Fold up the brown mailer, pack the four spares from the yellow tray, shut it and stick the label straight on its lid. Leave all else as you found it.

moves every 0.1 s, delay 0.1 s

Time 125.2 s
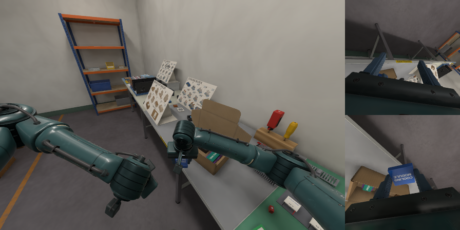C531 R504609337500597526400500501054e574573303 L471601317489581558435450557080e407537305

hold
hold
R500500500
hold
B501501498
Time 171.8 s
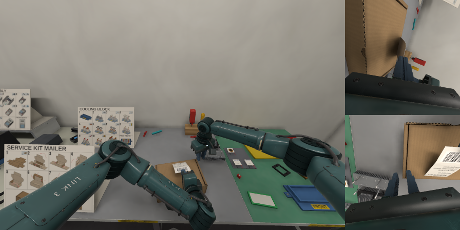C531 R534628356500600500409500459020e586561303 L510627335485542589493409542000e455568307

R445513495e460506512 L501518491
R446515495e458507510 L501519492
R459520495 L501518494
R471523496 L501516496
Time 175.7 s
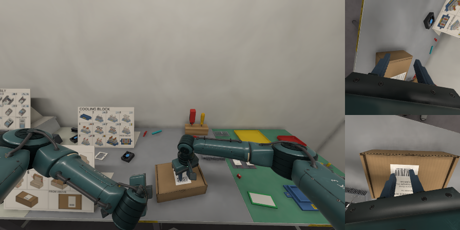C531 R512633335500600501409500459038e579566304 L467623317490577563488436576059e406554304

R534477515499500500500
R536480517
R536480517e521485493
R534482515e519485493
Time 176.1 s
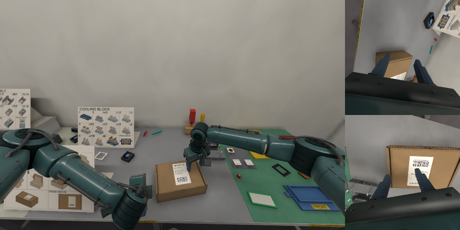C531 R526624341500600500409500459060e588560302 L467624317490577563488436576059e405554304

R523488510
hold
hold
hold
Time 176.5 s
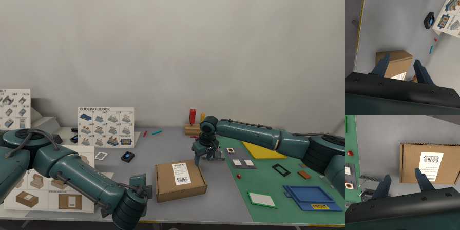C531 R533620345500600500409500459060e593556300 L467624318490577563488436576059e405554304

hold
L500500500
hold
hold
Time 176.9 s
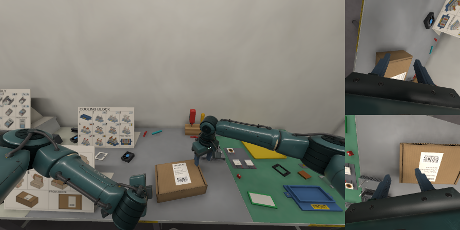C531 R533620345500600500409500459060e593556300 L467624318490577563488436576059e405554304

hold
hold
hold
hold
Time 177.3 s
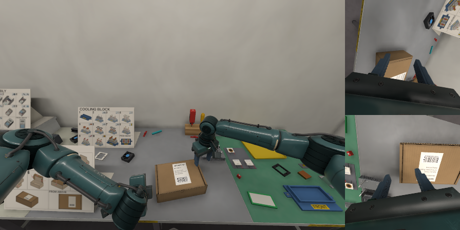C531 R533620345500600500409500459060e593557300 L467624318490577563488436576059e405554304

done
